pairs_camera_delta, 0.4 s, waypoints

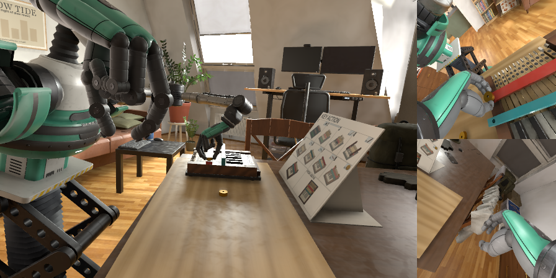R -89 -14 293, -4 98 20, 99 7 -13, 22, tips 15 28 124, 24 65 125, 6 65 125, -10 40 66, -22 39 59. L 4 63 1012, -6 98 20, 100 5 5, 20, tips 15 -30 124, 24 -65 125, 6 -65 125, -10 -43 56, -22 -42 51. Base. Camera 352, 5 -98 -20

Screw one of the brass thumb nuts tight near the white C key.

R: position x=+0 y=+0 z=+0 thumb thumb_x=+0 thumb_y=+0 thumb_z=+0 index index_x=+0 index_y=+0 index_z=+0 ring ring_x=+0 ring_y=+0 ring_z=+0 little little_x=+0 little_y=+0 little_z=+0 | L: position x=+0 y=-1 z=+1 rotation rx=+0.9 ry=-10.3 rz=-2.3 grip=+2 thumb thumb_x=+0 thumb_y=+1 thumb_z=+0 index index_x=+0 index_y=-1 index_z=+0 middle middle_x=+0 middle_y=-1 middle_z=+0 ring ring_x=+0 ring_y=+0 ring_z=+0 little little_x=+1 little_y=+0 little_z=+0 | base forward=+0 left=+0 turn_left=+0.0
